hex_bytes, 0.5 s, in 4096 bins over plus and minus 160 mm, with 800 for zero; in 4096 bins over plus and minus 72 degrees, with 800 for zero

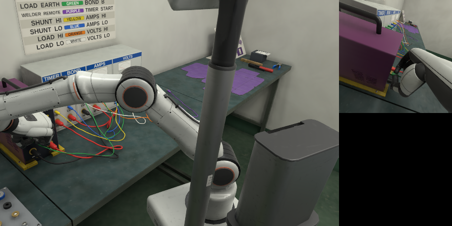R -447 611 812, -21 94 28, 66 -8 75, 0, tips 24 53 154, 26 78 156, 9 65 88, -14 62 80, -32 60 72. Base. Camera 717, 4 49 87, 100 -8 0

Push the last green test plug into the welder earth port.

86B7FC8267DC81286CFFF8138627BC81B7AA7B08008008008027FF7F4800800800800800800
